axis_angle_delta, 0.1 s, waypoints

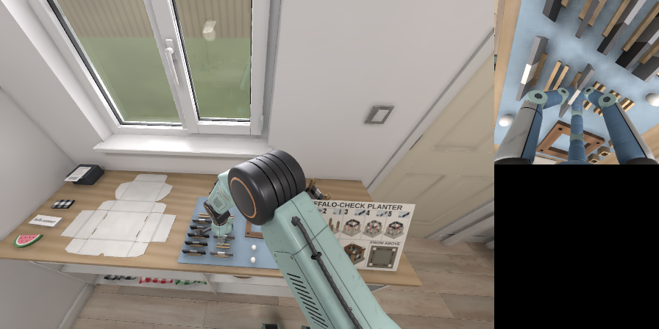R 374 341 35, 1 1 -100, 100 1 1, 0, tips 0 -12 145, 4 4 145, -5 4 145. Base. Camera 55 215 790, 73 5 -69, 6 -100 0

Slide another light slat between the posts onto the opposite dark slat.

position: 0.0 0.0 1.0; gripper: 5.0; thumb: 0.0 3.4 -2.7; index: -3.7 -2.3 -4.8; middle: 3.9 -2.3 -4.5
base: 0.0 0.0 0.0
